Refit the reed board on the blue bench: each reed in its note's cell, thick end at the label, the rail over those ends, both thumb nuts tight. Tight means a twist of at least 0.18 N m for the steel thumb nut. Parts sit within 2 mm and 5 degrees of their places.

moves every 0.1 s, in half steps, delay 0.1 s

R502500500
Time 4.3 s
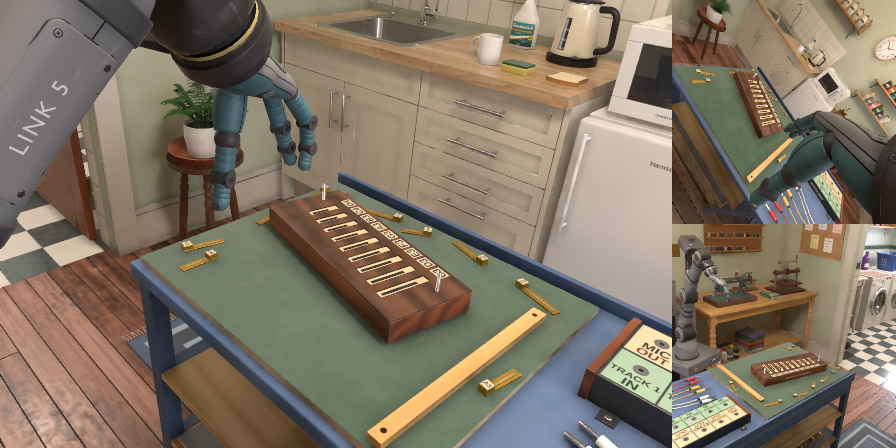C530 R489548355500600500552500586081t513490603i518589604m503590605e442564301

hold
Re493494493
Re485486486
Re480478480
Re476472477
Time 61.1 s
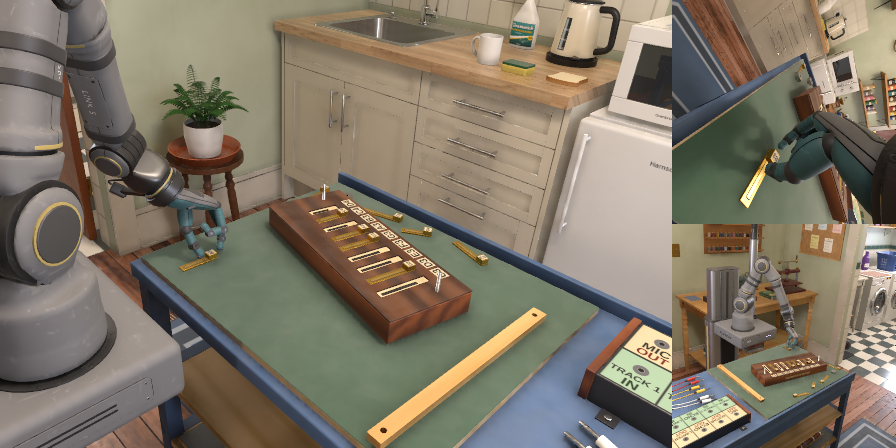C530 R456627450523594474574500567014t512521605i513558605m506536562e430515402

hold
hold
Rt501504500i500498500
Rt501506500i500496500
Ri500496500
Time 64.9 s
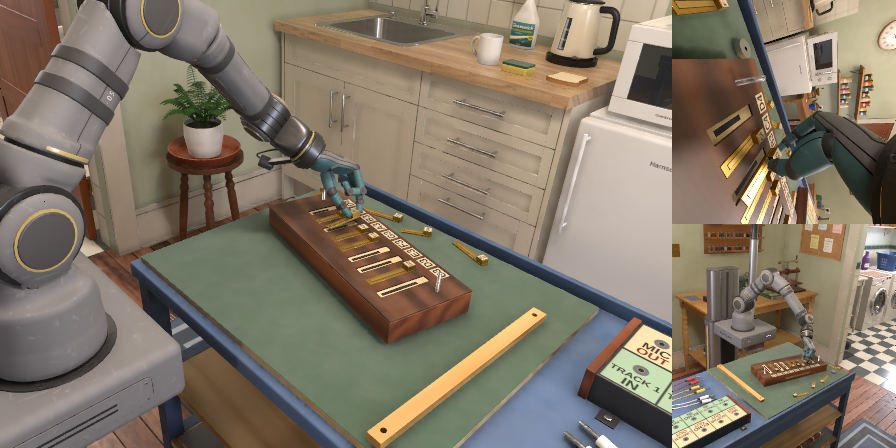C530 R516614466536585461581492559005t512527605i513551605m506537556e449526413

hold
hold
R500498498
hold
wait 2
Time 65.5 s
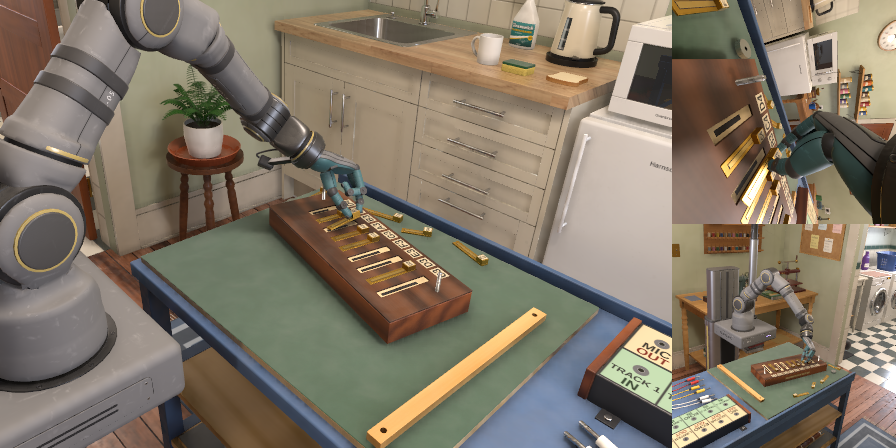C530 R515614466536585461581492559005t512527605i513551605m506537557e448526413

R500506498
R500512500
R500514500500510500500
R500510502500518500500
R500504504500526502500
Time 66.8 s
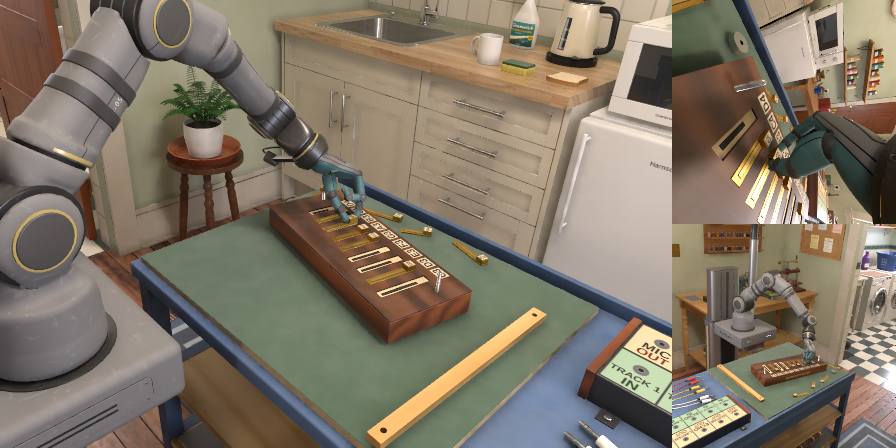C530 R515617466523589462588497548005t511527605i513552605m506537557e451527413

Rt500499500i500501500
Rt500499500i500501500
R500500500t500498500i500502500
Rt500497500i500502500
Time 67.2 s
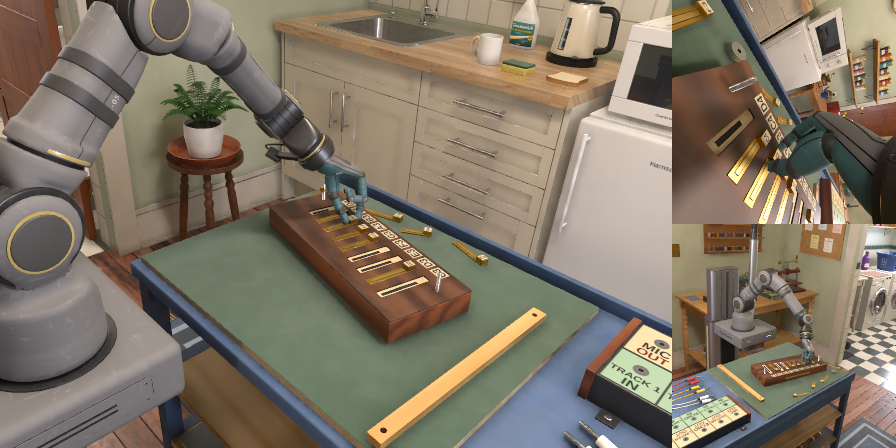C530 R515617466520593468587498550007t511526605i513553606m506537557e452526411

Rt501493500i500505500m500500501
Rt501495499m500500502
Rt502498499i500502499
Rm499500504
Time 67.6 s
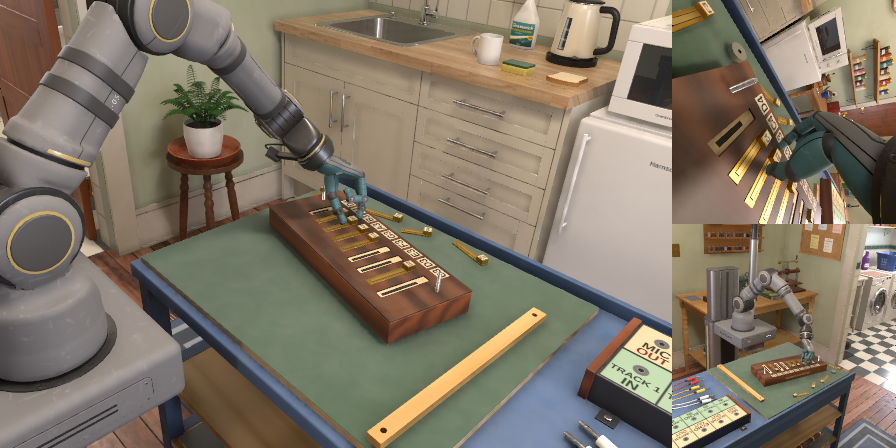C530 R515617466520593468587498550014t511521605i513557606m506536558e452526411

hold
Rm500500502
Rm500500502
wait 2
R508482499504504502500
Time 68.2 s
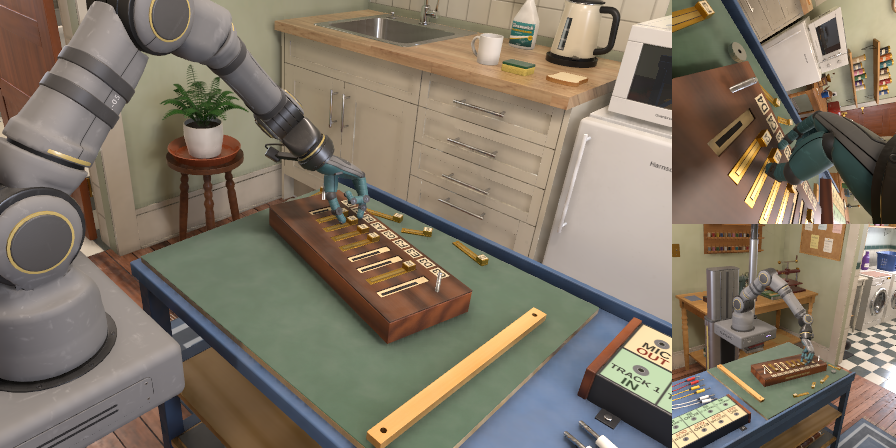C530 R515617466520593468587498550014t512521604i513557605m505536562e452526411

R520468500510510505500
R544462501521524512500
R566472503535538516500
R590490504546552519500
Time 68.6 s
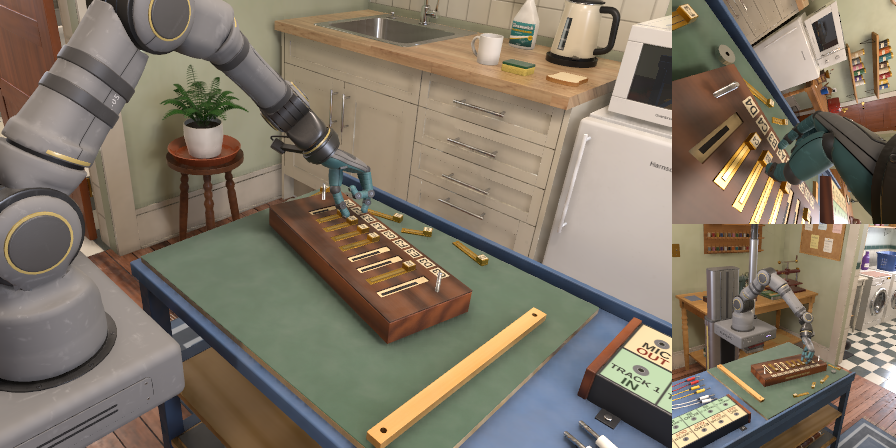C530 R518613466514595473590498543014t512521604i513557605m505536562e454526409

R600508505554558518500
R604522505559562512500
R602532505562562507500
R596538504558560502500
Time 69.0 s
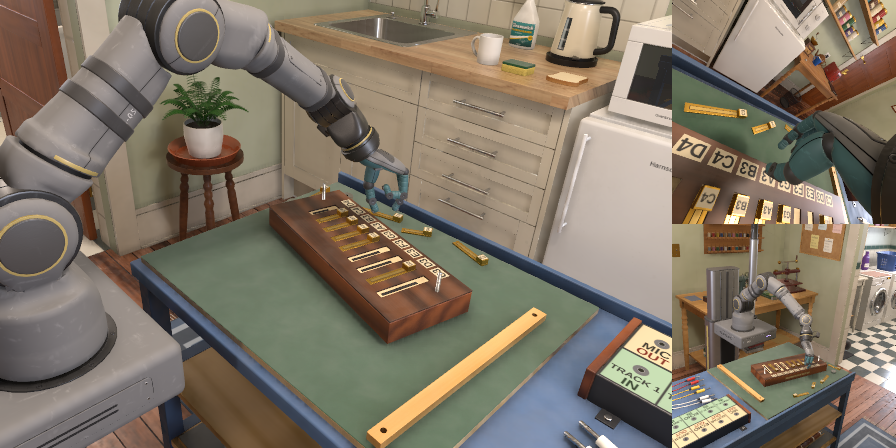C530 R534614468500600501599499511014t512521604i513557605m505536562e463533409

R586538503553554498500e528548521
R568532501543544496500e518542522
R548526503531532495500
R528516501519518496500
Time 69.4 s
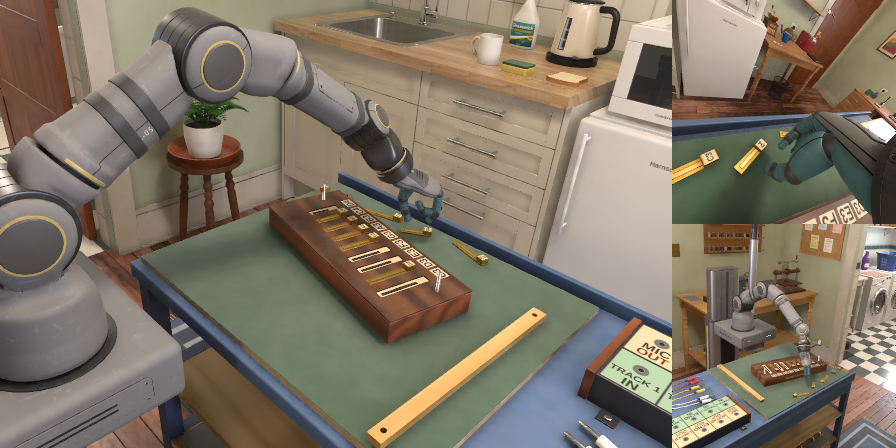C530 R546620470504596526599500484014t512521604i513557605m505536562e467539411

hold
hold
hold
hold
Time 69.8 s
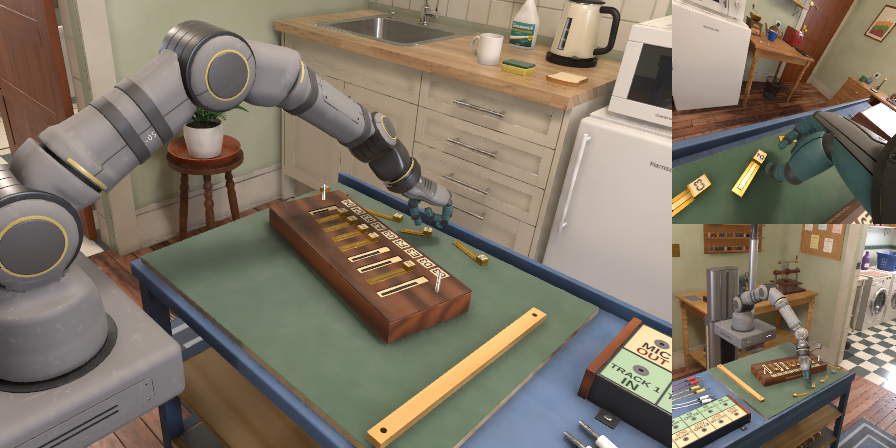C530 R550622470508594533597500476014t512521604i513557605m505536562e468542413

R501508510
R504518521
R505528525500502500500
R506530523
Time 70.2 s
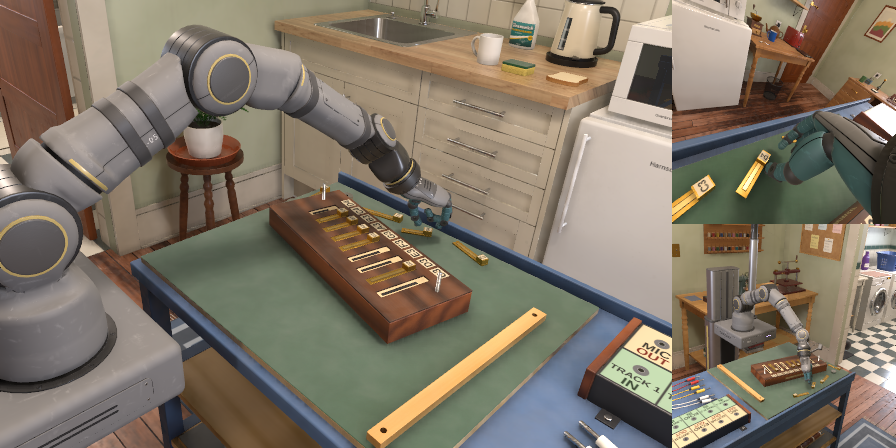C530 R550623472508594533597500476014t512521604i513557605m505536562e468543414

R504526515
R503518508
R502510504
hold
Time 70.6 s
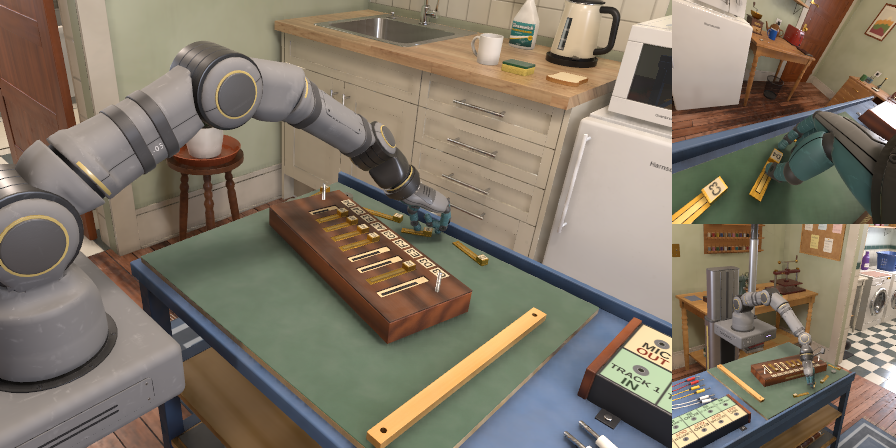C530 R551627475508594533597500475014t512521604i513557605m505536562e469548416

hold
Rt500502500
Rt500504500i499497500
hold
Rt500504500
Rt500504500i500497500
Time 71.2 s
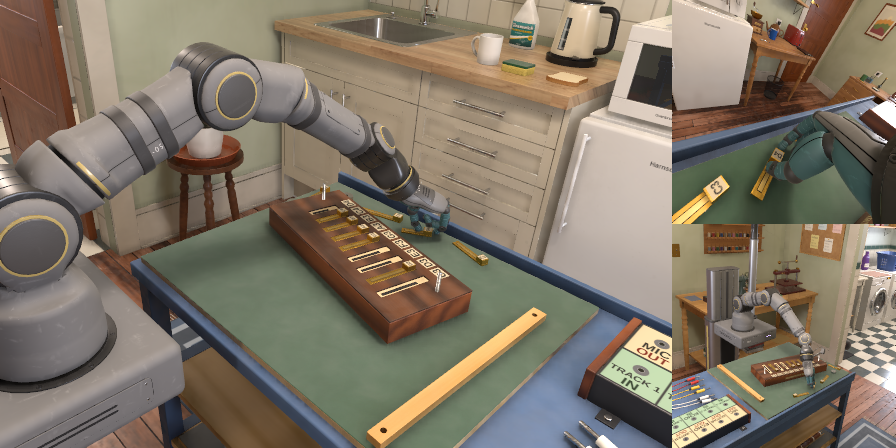C530 R551627475508594533597500475009t513524604i513555605m505536562e469549416

Rt500504500i501497500
Rt499504500i500497500
Rt499505500i500501500
hold
Rt500502499i501497499
Rt500506498i501492499m500500498
Rm500500497
hold
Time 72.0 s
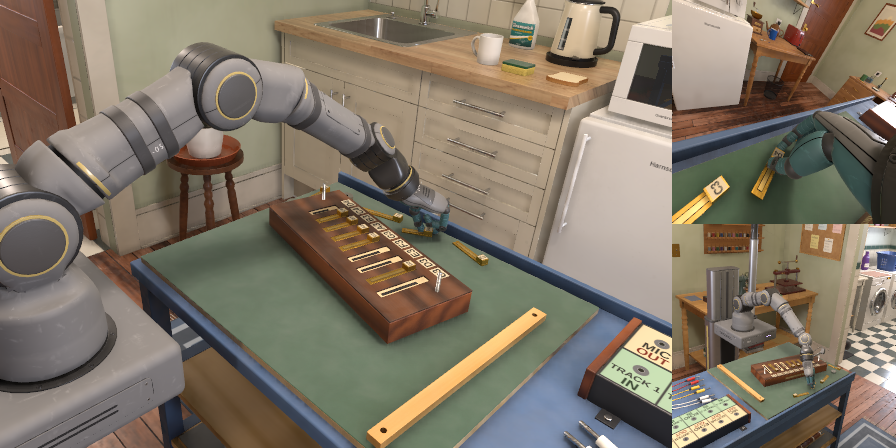C530 R551628475508594533597500475004t513528604i513553605m505536562e469549416

Rt500506498m500500497
Ri501494498m500500497
hold
Rm500500497
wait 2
R494482499500496500500m500501498
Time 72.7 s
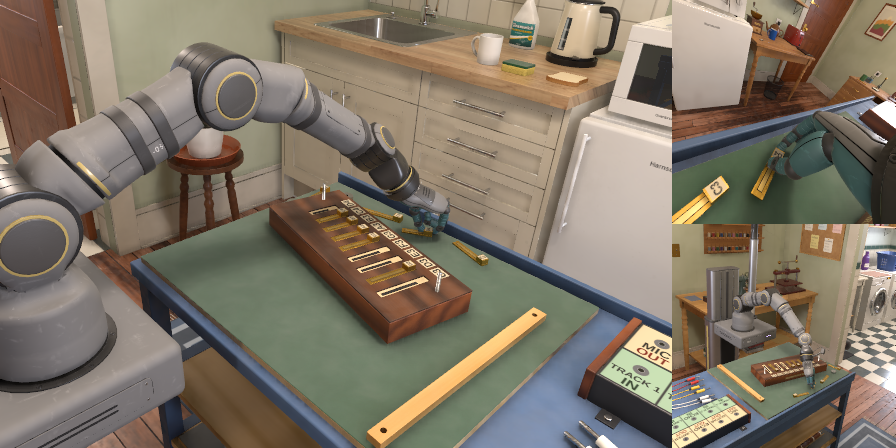C530 R551628475508594533597500475004t513528604i513553605m505536556e469549416

R484460500502492498500
R460434502504480496500t500505499i500495499
R431420503509468495500t500503499i500497499m500500501
R401420506513454493500t500504499i500496499
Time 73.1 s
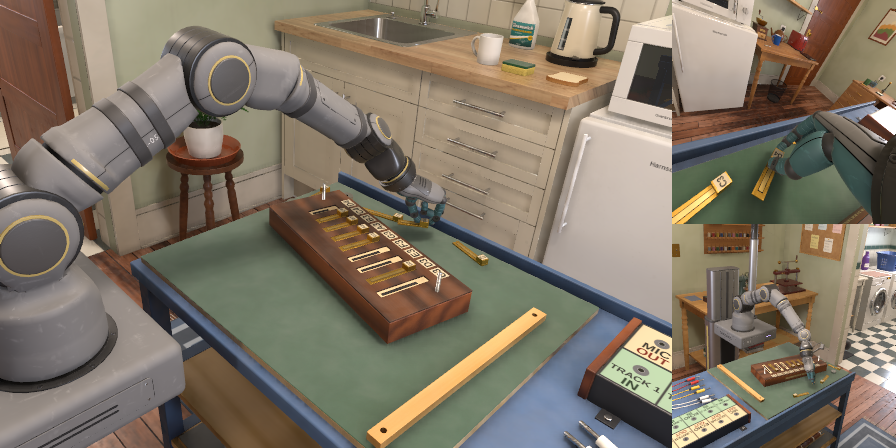C530 R546619475507593536599499484005t513528604i513553605m505537554e466540413

R381428507517444494500i501495499m500500502
R366444510519438494500t501506499m500500501
R360460511521436496500t501507498i501494498
R364486510518438498500i501493498m500500499e431452489
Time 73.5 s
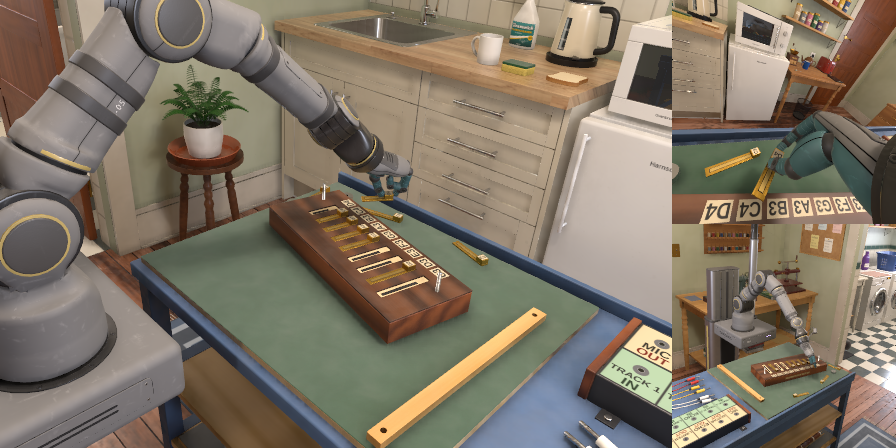C530 R526609477498589546599495516004t513528604i513553605m505537556e453524407

R378508509518444500500
R411528505514458501500
R445538502510474501500m500500499
R476532501t501506499i501494499
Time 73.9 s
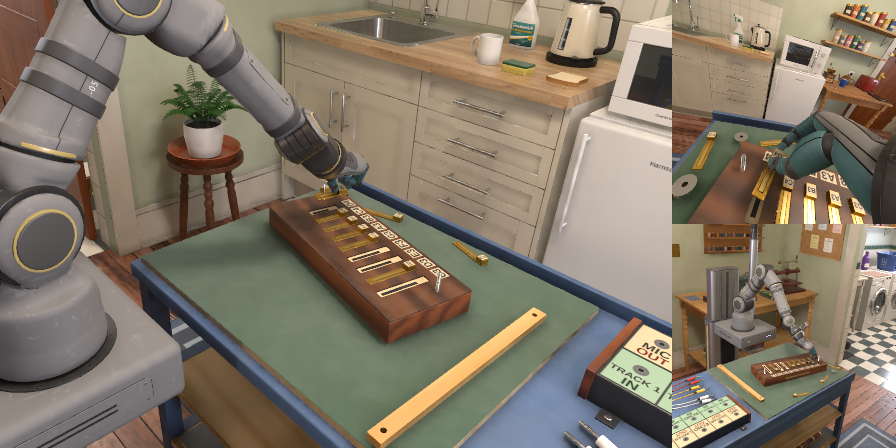C530 R508611478485585551591492540004t513528604i513553605m505537555e447521407

R490520501t500504499i500496499m500500501
R498506500500498500500
Rt501504499m500500502
hold
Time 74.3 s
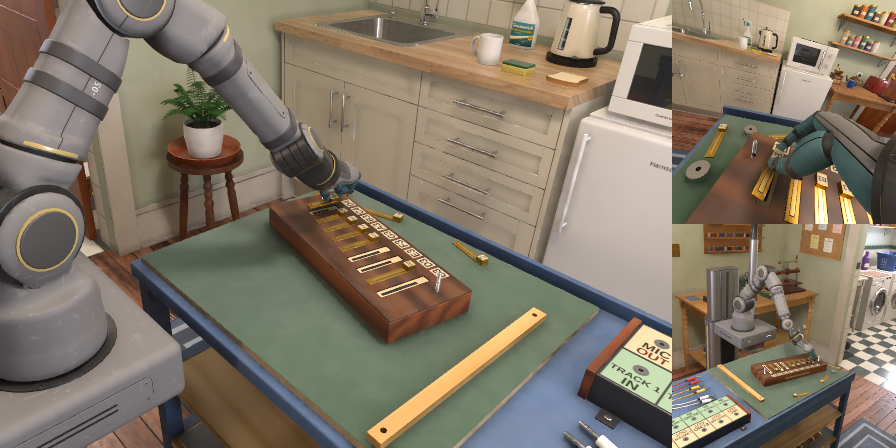C530 R507614478484585551590492542005t513528605i513553605m505537555e448522409

R502500500
R502504500
R502510500500502500500
R504512498500496500500
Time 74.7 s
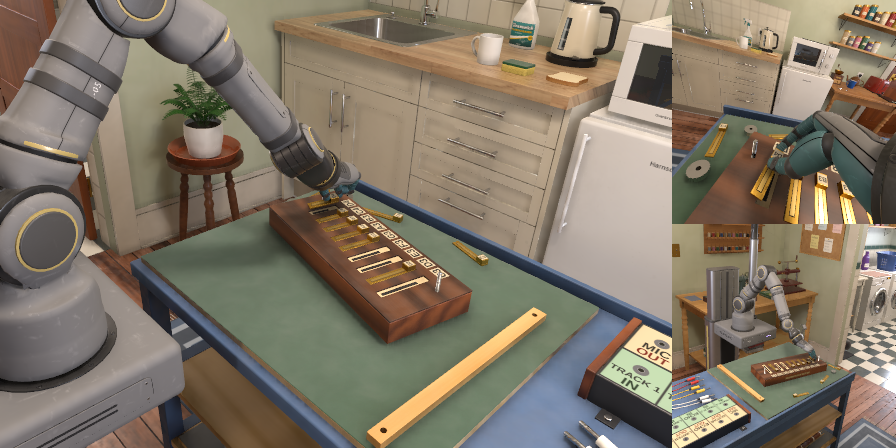C530 R507614479484585551590492542005t513528605i513553605m506537556e448523409

R504510498500484500500
R506506497500474502500
R505504494500470502500
R503502494498476502500
